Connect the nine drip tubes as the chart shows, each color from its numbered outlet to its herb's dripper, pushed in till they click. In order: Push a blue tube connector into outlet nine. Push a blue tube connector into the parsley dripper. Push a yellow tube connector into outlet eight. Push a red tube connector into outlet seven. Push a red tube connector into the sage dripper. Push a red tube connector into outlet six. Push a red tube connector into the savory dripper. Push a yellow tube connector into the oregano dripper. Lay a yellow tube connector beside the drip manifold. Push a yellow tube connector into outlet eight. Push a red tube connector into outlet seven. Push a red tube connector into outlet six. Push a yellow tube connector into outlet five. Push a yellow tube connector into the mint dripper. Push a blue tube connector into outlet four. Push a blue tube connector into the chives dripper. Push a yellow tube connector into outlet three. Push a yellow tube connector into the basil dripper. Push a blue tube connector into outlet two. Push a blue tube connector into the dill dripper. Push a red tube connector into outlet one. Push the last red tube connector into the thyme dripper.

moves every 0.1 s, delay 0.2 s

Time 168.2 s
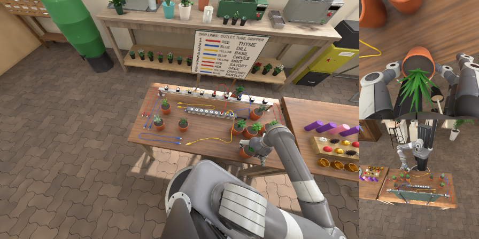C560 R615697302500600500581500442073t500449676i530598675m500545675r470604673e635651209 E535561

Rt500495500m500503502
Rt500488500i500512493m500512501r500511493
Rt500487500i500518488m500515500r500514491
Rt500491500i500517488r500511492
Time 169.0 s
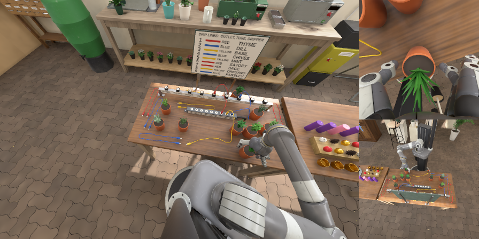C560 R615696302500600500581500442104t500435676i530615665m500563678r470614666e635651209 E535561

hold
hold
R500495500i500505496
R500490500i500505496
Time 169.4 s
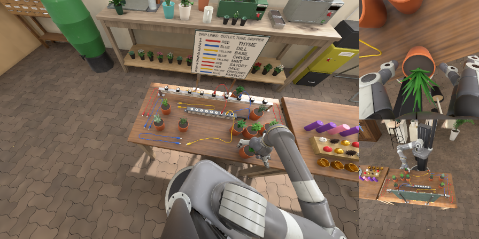C560 R615696302500600500581500442104t500435676i530618663m500563678r470623658e635651209 E535561

R499482500i500505496
R500475500i500504496e509477502
R500470500e509474503
R500469500i500503497e509470503
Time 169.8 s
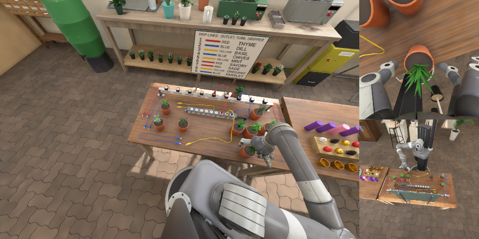C560 R614690302500600500581500442104t500435676i530622659m500563678r470624657e638646209 E535561

R500468500i500503497e508469503
R500468500e507467501
R501469500e505469502
R501473500i500503497e503473502
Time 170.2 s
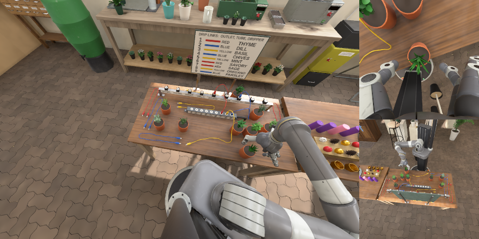C560 R614676302501600500581500442104t500435676i530621661m500563678r470624657e641633210 E535561

R500480500e502482501
R500488500
R500494500i500503497
hold
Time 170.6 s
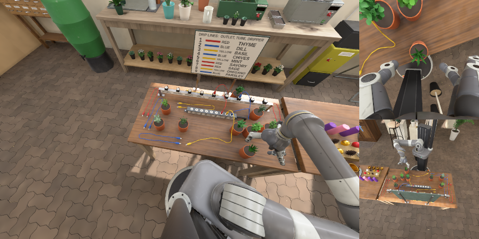C560 R614666302501600500581500442104t500435676i530619662m500563678r470624657e643621211 E535561

Ri500503497
Ri500507494
hold
hold
Ri500503497
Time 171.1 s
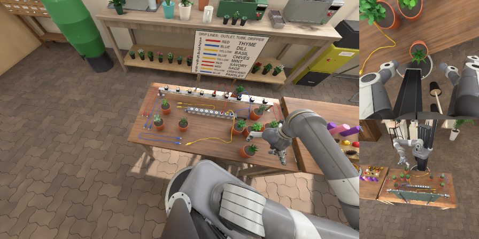C560 R614665302500600500581500442104t500435676i530618663m500563678r470624657e643620211 E535561

R500501500
hold
hold
hold
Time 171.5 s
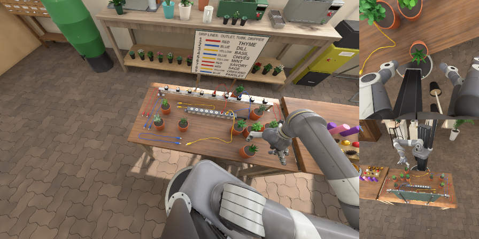C560 R614665302500600500581500442104t500435676i530624657m500563678r470624657e643620211 E535561

R506498503t500508500m500491500
R513496507t500512500m500488500
R524495512m500488500e502502507
R535496517t500508500m500488497e503506511
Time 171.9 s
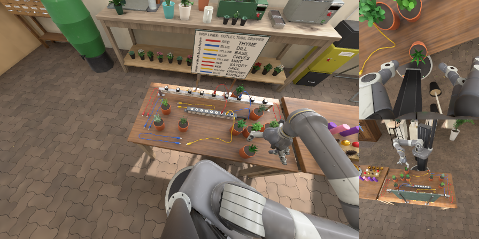C560 R617664303500600500581500442093t500440676i530625657m500556678r470624657e643619211 E535561

R542498522m500488491e503499514
R546499524t500504500m500487487e504494516
R547500524t500509494m500488486e504498519
R548501524t500511488m500489490e503506521
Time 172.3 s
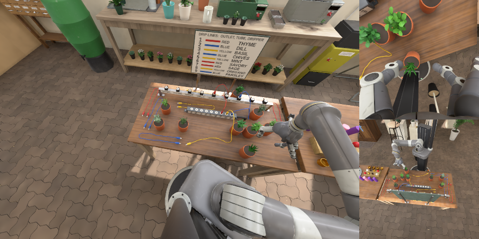C560 R632664311499600500581500442072t500447676i530625657m500542672r470624657e644621216 E535561

R549499524t500512485m500490495e503506523
R547501524t500512486m500491498e503507528
R547501524t500509492m500495500e502509529
R548498524500499498500t500507496m500495500e501506533
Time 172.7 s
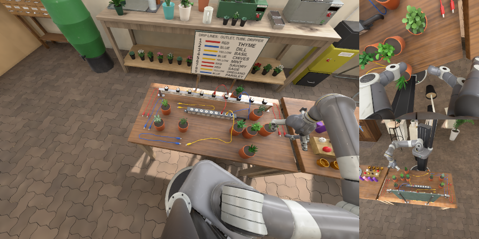C560 R653664321499600499581501442045t500460664i530625657m500529660r470624657e646620226 E535561

R548500524500499497500t500505499
R547501525500499496500t500504500e499495533
R545502524500499496500t500504501e498493535
R542505521500499496500t500504501e496502536
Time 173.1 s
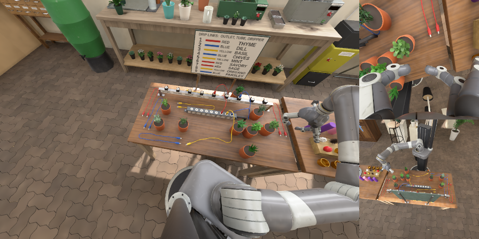C561 R674664332500600498582499443030t500469657i530625657m500523660r470624657e646622240 E535561

R532517516500499496500t500505500i500498502m500497499r500499501e495515529
R521530511500498496500t500503500i500500501m500501500r500500499e495523517
R510542506500498496500i500499501m500497499r500499500e496529507
R503549503499499496500i500500499m500501500r500501499e495533500
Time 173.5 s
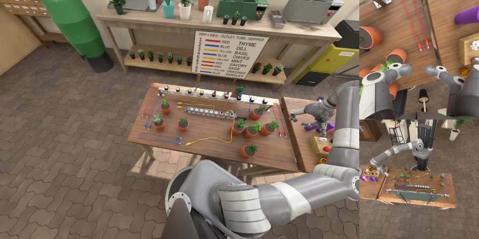C561 R690669340502600497583496445024t500474658i530624657m500521660r470624657e645622256 E535561

R500550501r500503497e495532497
R499545500500499498500i500504497r500503497e494530496
R500532500i500503497r500505496e495522497
R500519501501499498500i500505496r500503497
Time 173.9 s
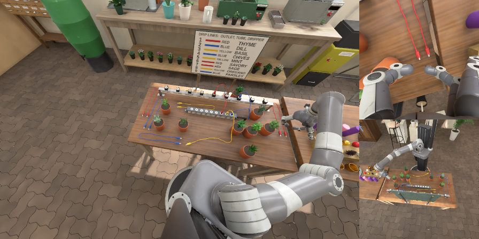C560 R692689341506600495584493446024t500475658i530620661m500522660r470621660e642634259 E535561

R500509500i500502498
R499503500500500499500r500505496
Rr500503497
hold
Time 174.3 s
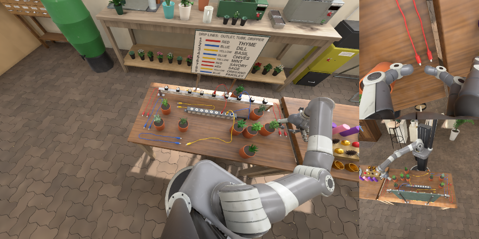C560 R692697341507600496585491447024t500475658i530625657m500522660r470620661e641641258 E535561

R500500499i500494505r500501499
Ri500487510r500494505
Ri500487510r500493506
Ri500487509r500490508
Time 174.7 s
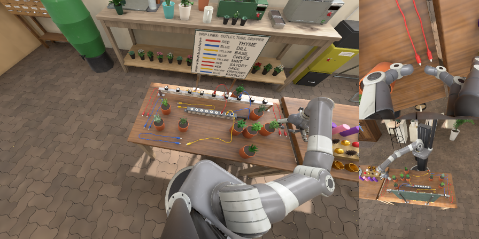C560 R692697341508600495584491447024t500475658i530620661m500522660r470618663e641641258 E535561

Ri500486509r500486509
Ri500486508r500486509
Ri500485508r500486508
Ri500485507r500485507
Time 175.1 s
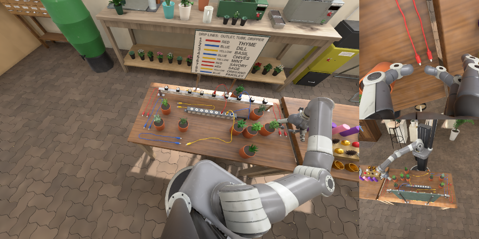C560 R692697341508600495584491447024t500475658i530605671m500522660r470604673e641641258 E535561

Ri500485506r500485507
Ri500485506r500485506
Ri500485505r500485505
Ri500484504r500484505
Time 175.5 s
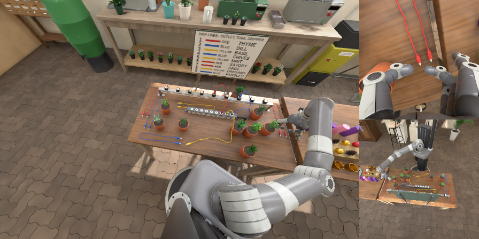C560 R692697341508600495584491447024t500475658i530587679m500522660r470583683e641641258 E535561

Ri500484504r500484504
Ri500484503r500484503
Rt500501497i500484502r500484503
Ri500484502r500484502
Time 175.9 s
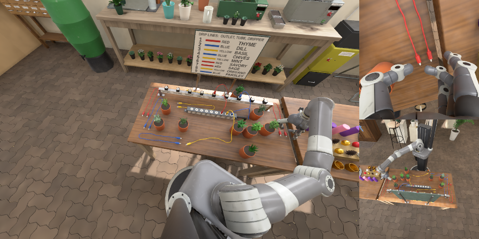C560 R692697341508600495584491447025t500474659i530566685m500522660r470562689e641641258 E535561

R501501500i500484501r500484501
R501502500i500484500r500484501
R500502500i500484500r500484500
R500501500i500484499r500484499
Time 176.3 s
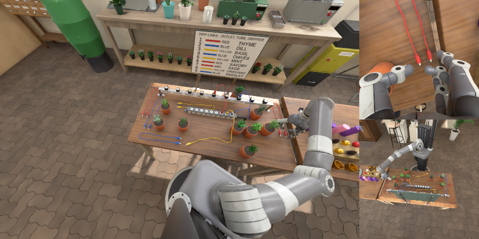C560 R692697341508600495584491447024t500475658i530549687m500522660r470545691e641641258 E535561

R501501500i500484498r500484499
R501502500i500484498r500484498
R500502500500501500500i500485497r500485497
R500501500i500485496r500490498
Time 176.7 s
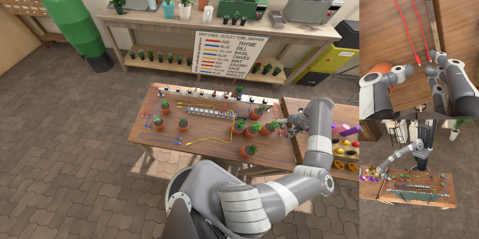C560 R693698341508600495585491447024t500475658i530530685m500522660r470527691e641641258 E535561

R501501500i500485496r500493498
R501501500i500485495r500494498
R500502500i500486494
R500502500i500486494r500495498
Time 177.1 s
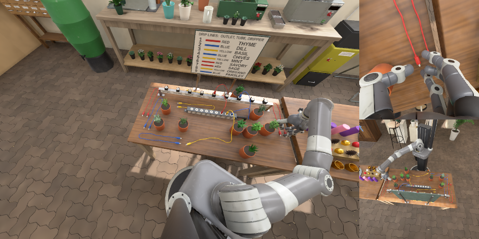C560 R693699341507600495584491447024t500475658i530510681m500522660r470513688e641642258 E535561

R501502500i500486493r500495498
Ri500487493r500495498
R500501499i500489493r500496498
R500502499i500492494r500496498
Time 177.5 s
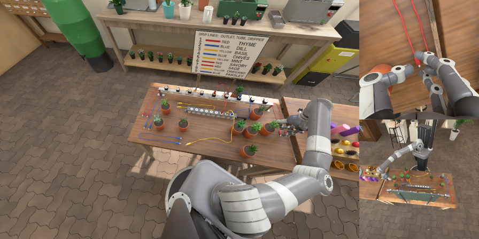C560 R693700341507600495584491447024t500475658i530495674m500522660r470507685e641642258 E535561

R501503500i500495495r500497498
R500503500i500496496r500497498
R499503500i500497496r500497498
R500504500i500497496r500497497
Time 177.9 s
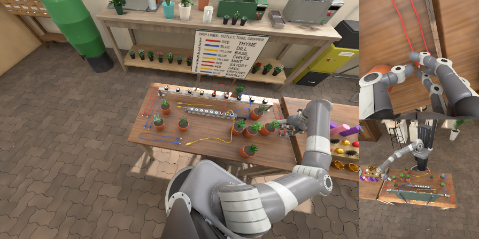C561 R693701341507600495584491447024t500475658i530485666m500522660r470502683e641642258 E535561

R500504500i500497496r500497497e502495499
R500504500i500497496r500496497e502494497
R500502499i500498496r500495497e501498498
R500503500i500498496r500495496e500501499
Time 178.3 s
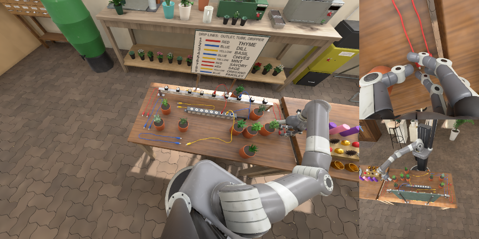C560 R693703341508600495584491447024t500475658i530481661m500522660r470498679e641641258 E535561

R500504500i500498496
R500504500i500498496r500497497
R500504500i500498496r500497497
R500505500i500498496r500496496
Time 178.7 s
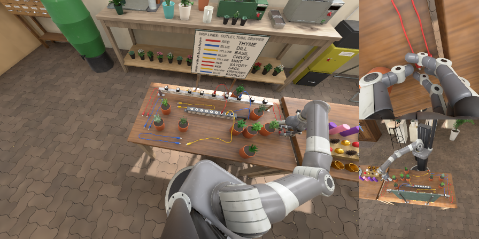C560 R693704341508600495584491447024t500475658i530479656m500522660r470493675e641642258 E535561

R500508500i500498496
R500510500i500499496r500497496e500500499
R500510500i500499496r500497496e501497499
R500508500i500499496r500497496e501497499
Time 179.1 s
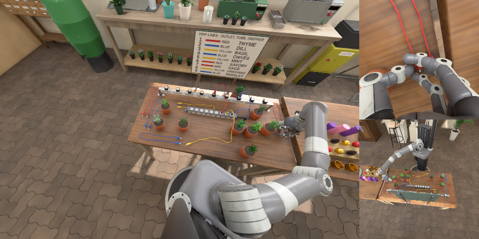C560 R693707341507600495584491447024t500475658i530477652m500522660r470489671e641642258 E535561

R500507500i500499496r500497496
R500505500i500499496r500497496
Ri500499495r500497496
Ri500499495r500497495
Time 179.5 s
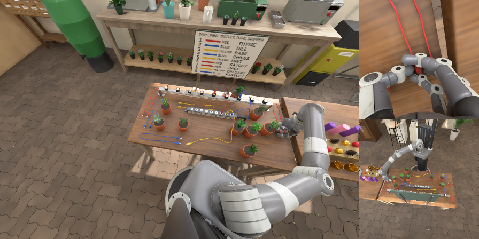C560 R693710341508600495584491447024t500475658i530475647m500522660r470485666e641642258 E535561

Ri500499495r500497495
Ri500499495r500497496
Ri500499495m500494502r500497496
Ri500500495r500498496
Ri500500496r500498496
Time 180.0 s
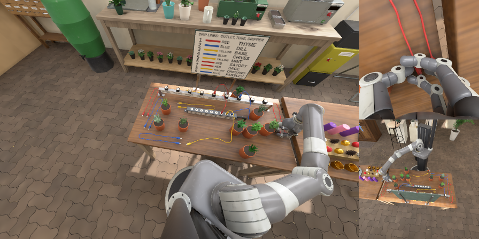C560 R693711341508600495584491447023t500475658i530474640m500522660r470481659e641642257 E535561

Ri500500496r500499496
Ri500500495r500499496
Ri500500495r500499496
Ri500500495m500499500r500498495
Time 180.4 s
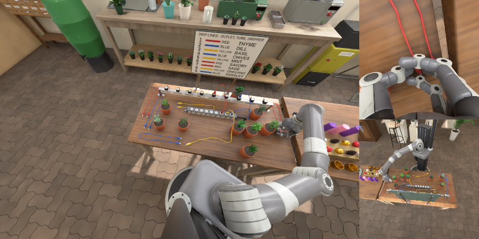C560 R693711341508600495584491447017t500476657i530473634m500516661r470478655e641642257 E535561

Ri500500495m500498501r500498495
Ri500500495m500497501r500498495
Ri500500495m500497501r500499495
Ri500501496r500499495
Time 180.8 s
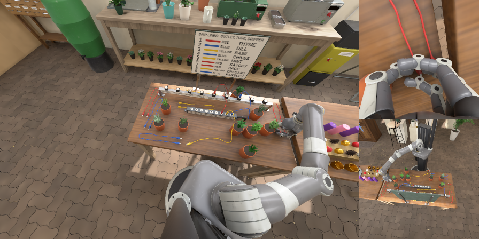C560 R693711341508600495584491447017t500475657i530474628m500515662r470476649e641642257 E535561

Ri500501496m500497501r500499495
Ri500501496r500499495
Rm500497501r500499495
Rm500498500r500499495
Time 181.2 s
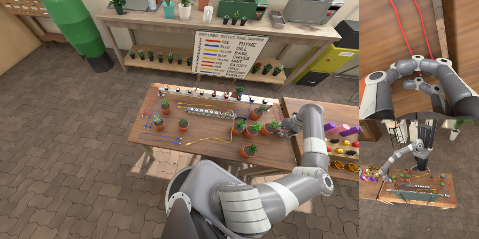C560 R693711341508600495584491447014t500475658i530474622m500513663r470474642e641642257 E535561

Rr500500495
Rr500500495
Rr500500495
R500498500r500500495
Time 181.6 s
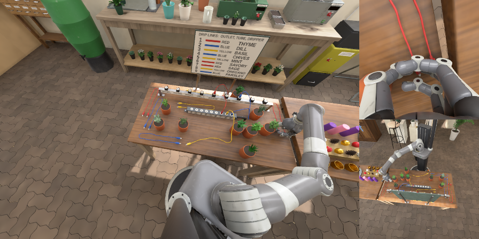C560 R693711341508600495584491446012t500475658i530475619m500511663r470474636e641642257 E535561

R500495500r500500495
R500489500r500500495
R500485500r500500495
R500485500r500500495
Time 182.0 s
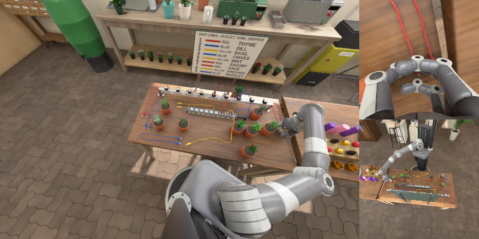C560 R693710341508600495584491446012t500475657i530475619m500510663r470474630e641642257 E535561

R500488500r500500495
R500494500r500501496
R500498500r500501496
Rr500501497
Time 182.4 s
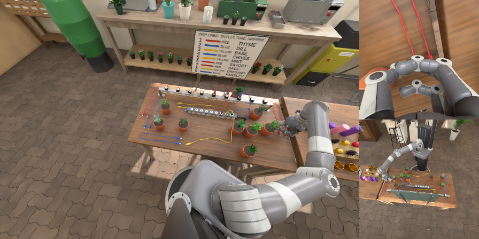C560 R693704341508600495584491447011t500475658i530475619m500510663r470474624e642638257 E535561

hold
Rm500494501
Rm500495502
hold
Rm500500503
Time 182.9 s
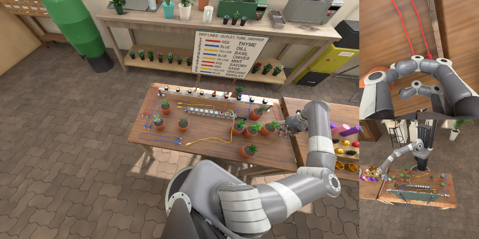C560 R693703341508600495584491447009t500475658i530475619m500508664r470475619e642638257 E535561

Rm500502503
Rm500503504
Rm500503504
Rm500503503
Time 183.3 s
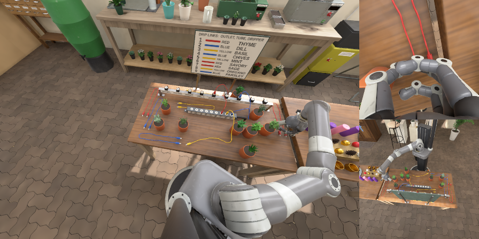C560 R693703341508600495584491447009t500475658i530475619m500507668r470475619e642638257 E535561

Rm500504503
Rm500504503
Rm500503503
Rm500503503
Rm500503503
Rm500503503
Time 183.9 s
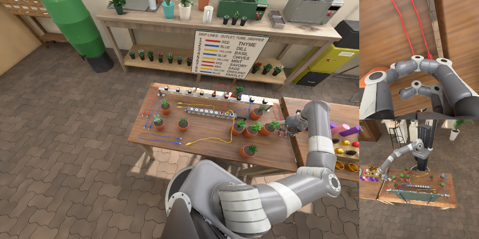C560 R693703341508600495584491447016t500475658i530475619m500515675r470475619e642638257 E535561

R500496500m500504503
R500491500
R500488500
R500490500e500499500
R500494500e500500501
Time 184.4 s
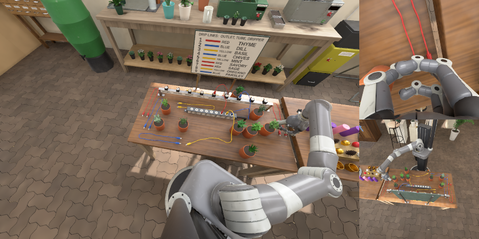C560 R693700341508600495584491447020t500475657i530475619m500518678r470475619e643636257 E535561

hold
hold
hold
Rt500495500i500512528m500517498r500512528
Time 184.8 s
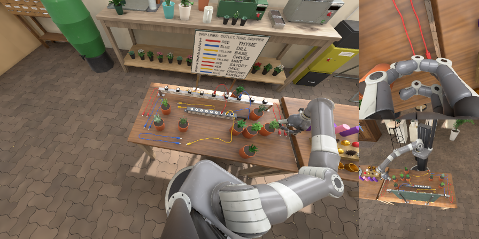C560 R693698341508600495584491447020t500475658i530475619m500518678r470475619e643636257 E535561

Rt500498500i500572563m500516482r500572563
R500499500i500647534r500647534
R500497500t500501500i500637506m500504487r500637506
Rt500502500m500495496
R506497496m500494499
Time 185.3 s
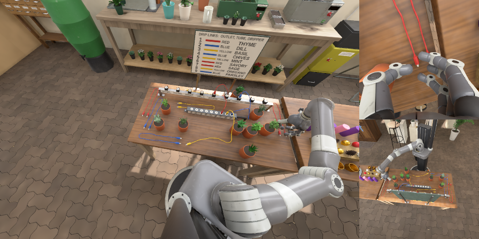C560 R693699341508600495584491447034t500473658i530537682m500531664r470537682e643636257 E535561

Rt500496497
R499497500t500493498m500495500
R499498500t500493500
R500499500t500499502m500496500
